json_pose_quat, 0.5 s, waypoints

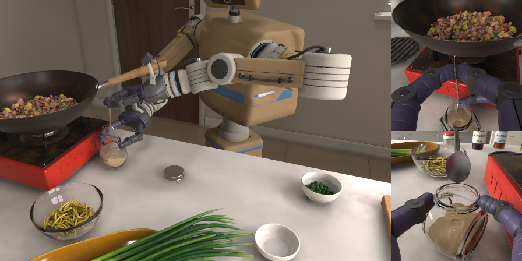R 516 239 68, 71 69 -14, 70 -72 0, 44, tips 0 -30 146, 0 30 146. L 510 246 188, 87 -42 -27, -44 -90 0, 0, tips 0 7 146, 0 -6 146. Camera 617 1011 514, -35 -80 -48, -91 40 0
{"right": {"position": [0.516, 0.239, 0.068], "rotation": [0.246, -0.698, -0.285, -0.609], "gripper": 0.044, "thumb": [0.000, -0.030, 0.146], "index": [0.000, 0.030, 0.146]}, "left": {"position": [0.510, 0.246, 0.188], "rotation": [0.135, 0.777, -0.180, 0.588], "gripper": 0.000, "thumb": [0.000, 0.007, 0.146], "index": [0.000, -0.006, 0.146]}}

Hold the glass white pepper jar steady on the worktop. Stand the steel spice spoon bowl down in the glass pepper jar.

{"right": {"position": [0.516, 0.239, 0.067], "rotation": [0.246, -0.698, -0.287, -0.608], "gripper": 0.029, "thumb": [0.000, -0.019, 0.143], "index": [0.000, 0.014, 0.142]}, "left": {"position": [0.513, 0.245, 0.170], "rotation": [0.140, 0.779, -0.174, 0.586], "thumb": [0.000, -0.003, 0.141], "index": [0.000, 0.009, 0.139]}}
